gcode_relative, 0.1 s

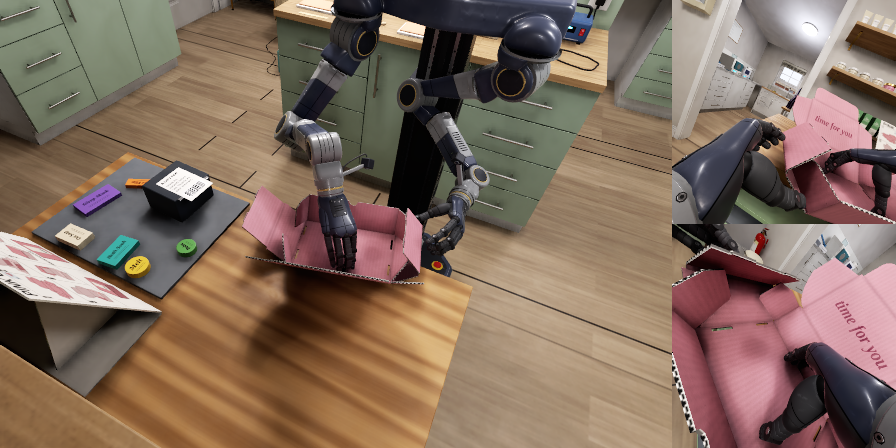R 503 -35 875, 7 -3 -100, 67 74 2, 96, tips 16 -10 122, 21 104 125, 4 107 125, -12 107 121, -28 105 102. L 399 128 912, 71 -64 -29, -70 -64 -31, 84, tips 15 3 125, 21 -96 125, 4 -97 125, -13 -97 121, -28 -96 107. Base. Camera 1065 196 1609, -62 -27 -73, -44 90 4

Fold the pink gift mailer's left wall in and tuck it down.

T2 G91 G1 X4.7 Y-0.3 Z-0.5 A0.0 B0.0 C0.0 S83.6
